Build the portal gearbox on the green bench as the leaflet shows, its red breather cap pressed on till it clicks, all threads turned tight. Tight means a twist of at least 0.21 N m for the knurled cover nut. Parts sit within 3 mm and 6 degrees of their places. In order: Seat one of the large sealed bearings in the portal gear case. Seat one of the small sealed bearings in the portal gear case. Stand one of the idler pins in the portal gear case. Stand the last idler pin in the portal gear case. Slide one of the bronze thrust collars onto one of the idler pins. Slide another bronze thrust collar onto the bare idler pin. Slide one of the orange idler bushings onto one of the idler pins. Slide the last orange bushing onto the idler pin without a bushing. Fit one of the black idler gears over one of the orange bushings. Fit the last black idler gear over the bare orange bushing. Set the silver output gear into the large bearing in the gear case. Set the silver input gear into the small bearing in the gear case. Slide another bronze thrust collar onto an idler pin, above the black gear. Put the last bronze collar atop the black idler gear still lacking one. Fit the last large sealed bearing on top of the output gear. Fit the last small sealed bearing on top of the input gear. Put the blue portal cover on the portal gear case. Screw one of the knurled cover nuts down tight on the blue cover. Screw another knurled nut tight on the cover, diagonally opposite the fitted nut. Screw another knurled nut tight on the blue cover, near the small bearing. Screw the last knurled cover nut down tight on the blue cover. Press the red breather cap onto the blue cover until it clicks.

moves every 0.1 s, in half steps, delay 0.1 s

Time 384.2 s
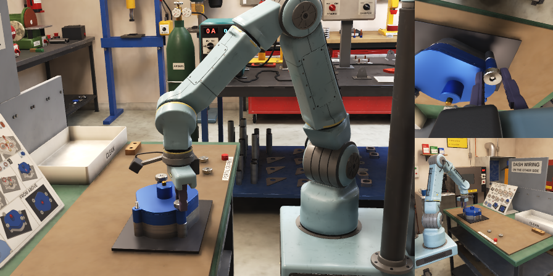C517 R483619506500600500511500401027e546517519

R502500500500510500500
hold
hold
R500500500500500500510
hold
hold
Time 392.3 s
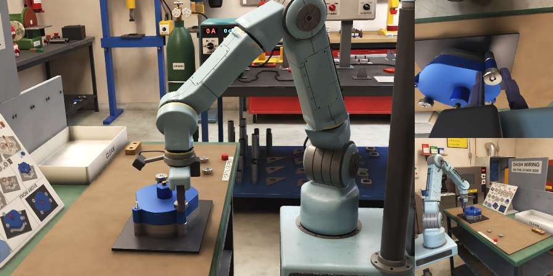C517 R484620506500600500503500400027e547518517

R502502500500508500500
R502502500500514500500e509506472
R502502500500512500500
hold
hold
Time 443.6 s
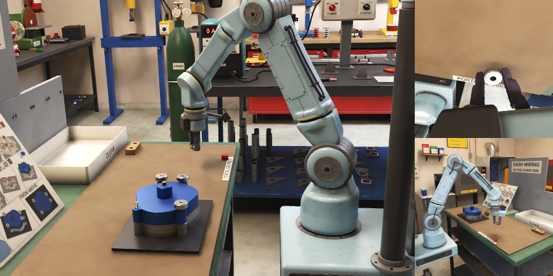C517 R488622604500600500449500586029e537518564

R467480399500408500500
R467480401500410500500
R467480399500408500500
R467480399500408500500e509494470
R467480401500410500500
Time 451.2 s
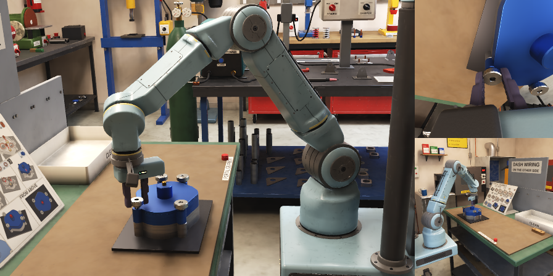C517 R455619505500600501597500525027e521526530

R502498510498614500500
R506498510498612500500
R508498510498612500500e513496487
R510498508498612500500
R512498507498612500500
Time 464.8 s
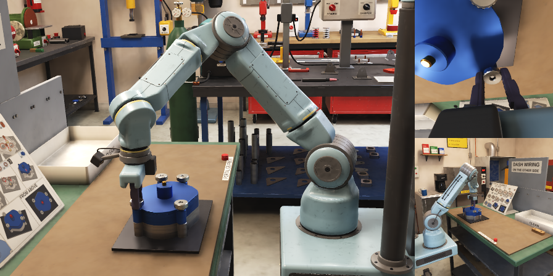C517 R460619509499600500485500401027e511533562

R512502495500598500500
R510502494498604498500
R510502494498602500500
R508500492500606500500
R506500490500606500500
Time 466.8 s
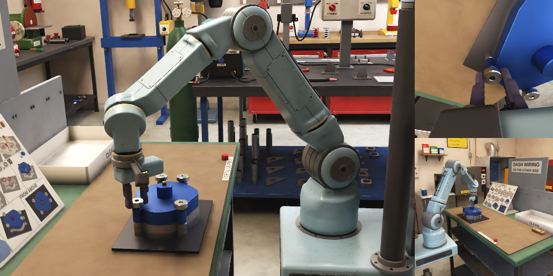C517 R456619504500600500590500543027e521526530

R501500512498610500500
R503502512498614500500
R507502512498614500500e509496484
R508502510498612498500
R510502508498612498500
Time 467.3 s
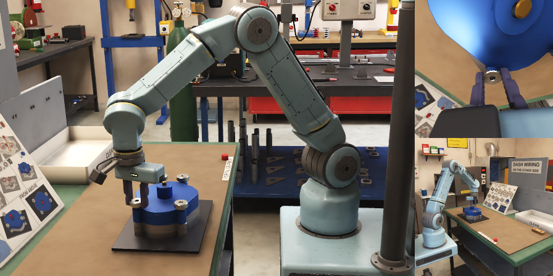C517 R456619507500600500581500441027e524526524

R512502505498612498500
R512502503498612500500
R514502501498608500500
R510502500500574500500
R504500500500528498500
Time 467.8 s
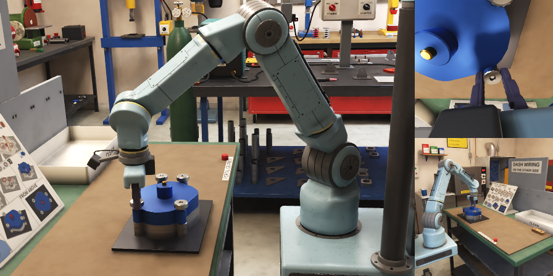C517 R459619509499600500500500400027e528525517

hold
R500500498500500500500
hold
hold
R500500500500500500510
hold
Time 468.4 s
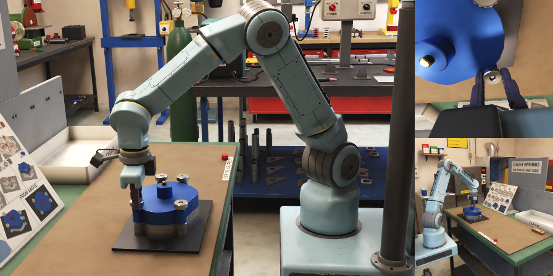C517 R459619509500600500497500400031e528525517

hold
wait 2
R500500502
R500500506500498500500
R496500506500470500500e498502500
R490500500500436500500
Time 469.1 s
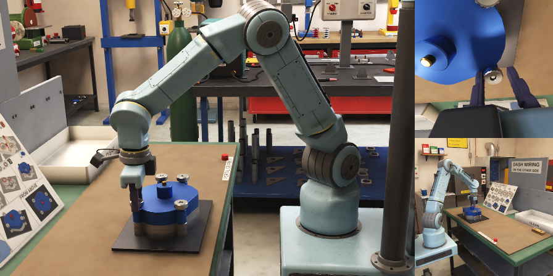C517 R459619510500600500501500400037e528525517

R488502497500418500500
R488500497500406500500
R488500493500396500500
R487500489500388500500
R489500486502386500500
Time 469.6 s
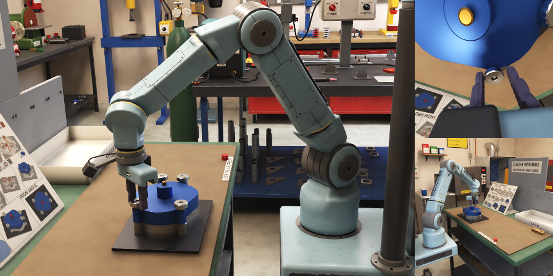C517 R456620508500600500577500437037e524526523

R493500484502388500500
R499500482500382500500
R501500482500384500500
R505498482500384502500
R509500484500382500500
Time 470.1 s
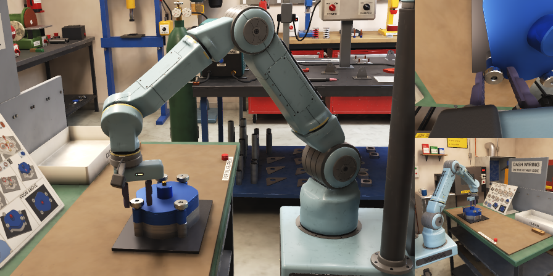C517 R455620504500600500592500540037e521527529

R513500487502382500500
R516500491502384500500
R516500493500386500500
R516500499500388500500
R516500501500388500500e498498534
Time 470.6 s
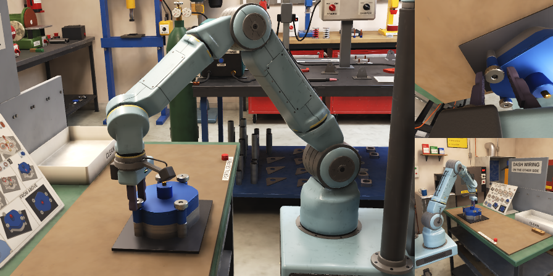C517 R459620501500600500506500600037e520526535

R518500505500388500500
R516502509502386500500
R512500509502390502500
R509500514500394500500
R507500516500394500500
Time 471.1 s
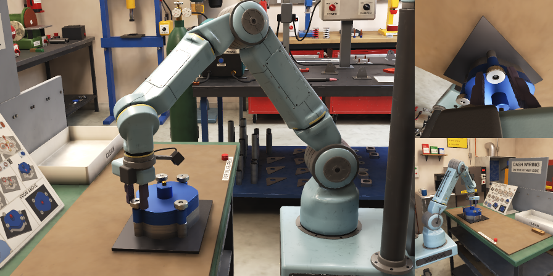C517 R463619503500600501415499553037e520526544

R505500516500394500500
R501500516500392500500
R495500516500394500500
R495500516500396500500
R493500512500400500500e482514539
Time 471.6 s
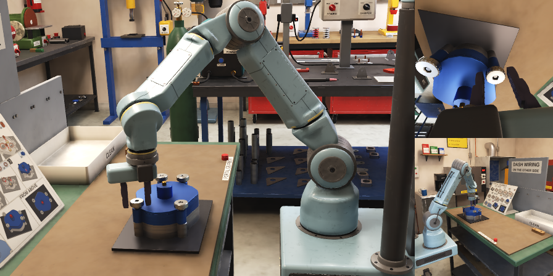C517 R463619507500600500409500457037e517527553

R489500513500396500500e480518539
R486502509502398500500e480520533
R486500503502396500500e474526535
R486500501500412500500e466536546
R492502498500450500500e472532537
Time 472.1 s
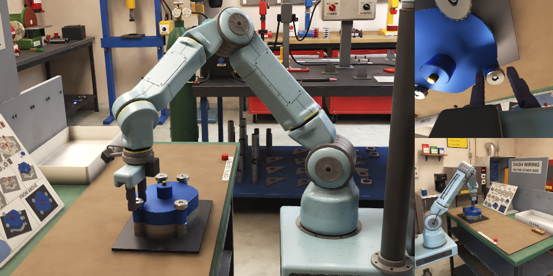C517 R460619509500600500484500401037e510534563

R498500496500484500463e485518519
hold
hold
hold
hold
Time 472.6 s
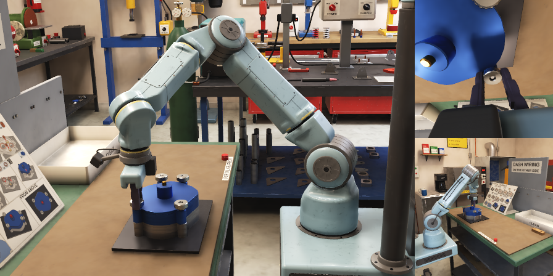C517 R459619509500600500498500400027e508537566

hold
R502502500500514500500e508492490
R506502500500552500500e519476473
R510502498500586500500
R510502496498600500500
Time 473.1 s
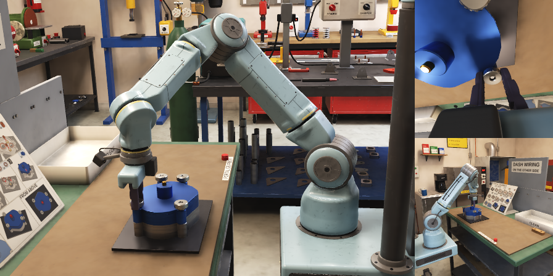C517 R460619508500600500472500404027e511533561

R510502494498606500500
R508502494500606500500
R506502492500604500500
R504502492500604500500
R504502490500608500500
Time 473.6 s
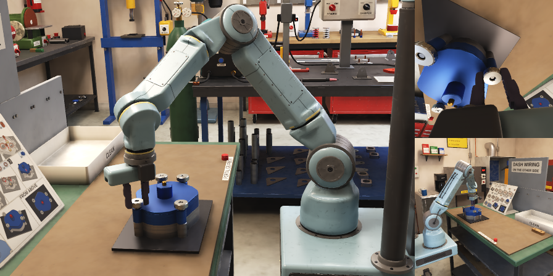C517 R462619506500600500404500471027e516528552

R500502490500608500500
R498500490500606500500
R496500492500606500500
R496500492498610500500
R494500494498612500500
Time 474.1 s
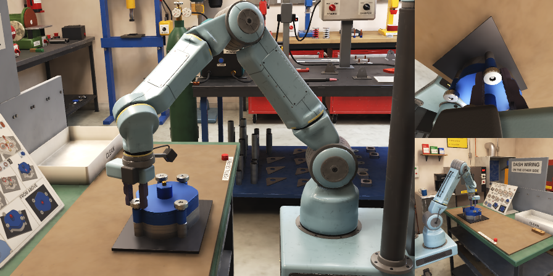C517 R461620503500600500425500566027e519526543

R492502496500610498500
R492502498500612498500
R492502500498612498500e501502480
R492502502498612498500
R492502504498612498500
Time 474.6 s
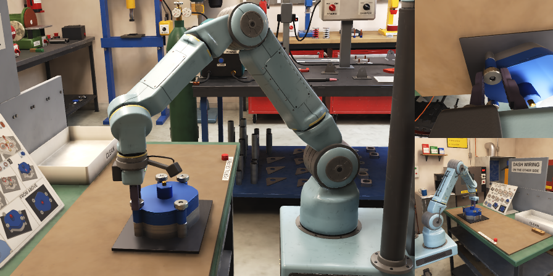C517 R458620502500600500520500598027e519526536

R494502506498612498500
R494502508498612498500
R496502510498612498500
R499502512498612500500
R501502512498612500500
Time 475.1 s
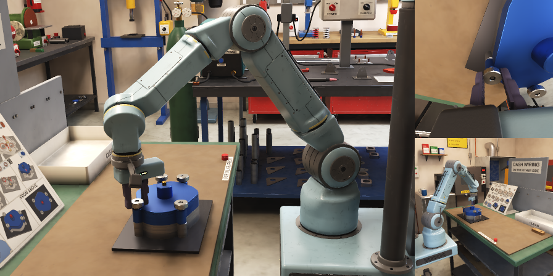C517 R456620505500600500595500531027e521526529

R503502512498612500500
R506502510498610500500
R508502510498610500500
R508502508498610500500e513498483
R510502508498610500500e513498483
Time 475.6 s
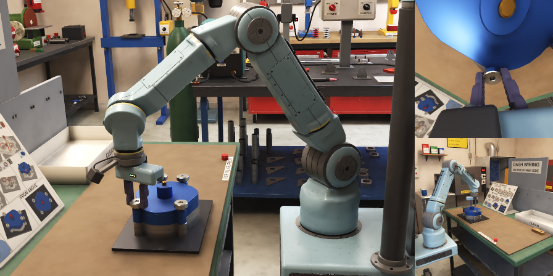C517 R456620508500600500574500433027e525526523

R510502504498602500500
R510502502500584498500
R508502500500570498500
R506500500498556500500
R502500500498530500500e507500486
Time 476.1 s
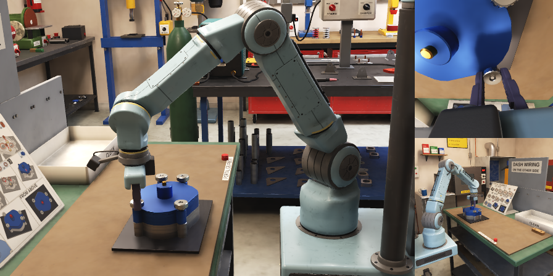C517 R459620509500600500501500400027e528525518

hold
R500500500
R500500500500502500500
hold
R500500500500502500510
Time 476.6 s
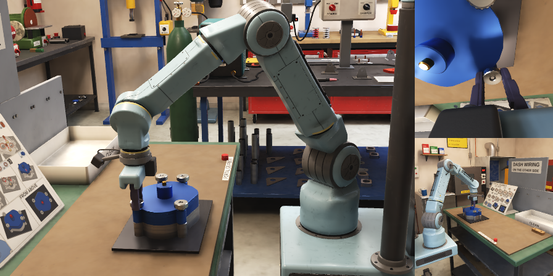C517 R459620509500600500494500400027e529526517

hold
hold
hold
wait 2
R500494502
R500482502e510496496
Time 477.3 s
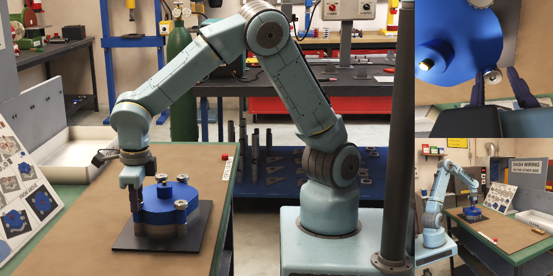C517 R459619509500600500493500400037e529525517

R500458502e522492489
R500438500e529490487
R500428502e531490487
R502428500e528490495
R500428498
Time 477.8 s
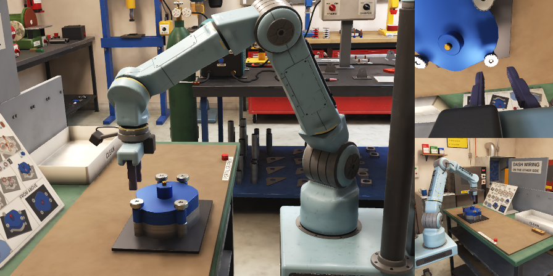C517 R459603509500600499493499400037e536523515

R500426502
R500428502
R500428500
R500428500
R502428502
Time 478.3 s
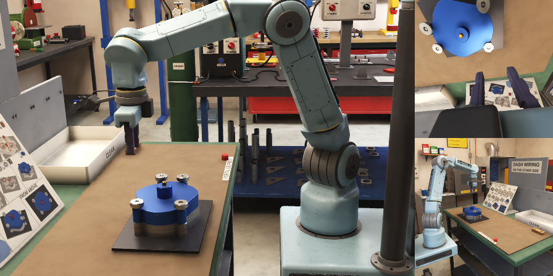C517 R459583509500600499493499400037e540520519

R505434514
R511444531500498500497
R523478557500486500500
R530508579502474500500
R534528592502468500500
